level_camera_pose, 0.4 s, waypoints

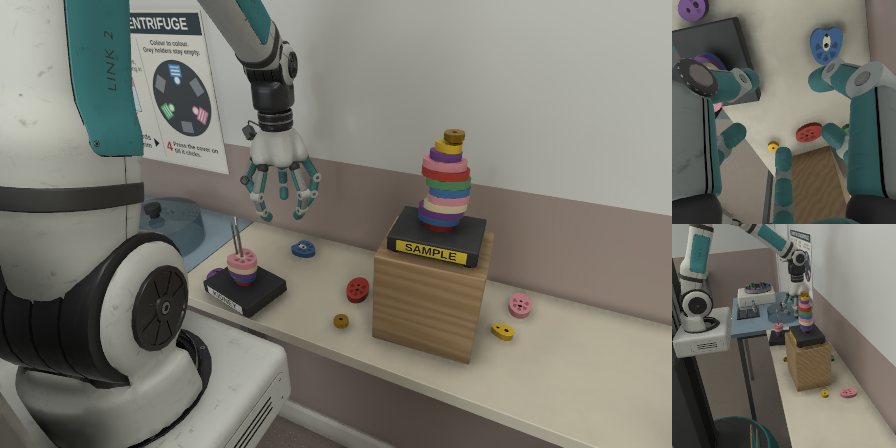R -112 365 690, -1 100 -2, 97 1 -22, 76, tips 0 -46 146, 44 -14 146, 27 37 146, -28 37 146, -44 -14 146. Camera 523, -2 51 86, 100 3 0
R472591423499600498597501478076t500500500i500500500m500500500r500500500l500500500

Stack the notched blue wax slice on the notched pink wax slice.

R477617437500600500598500482076
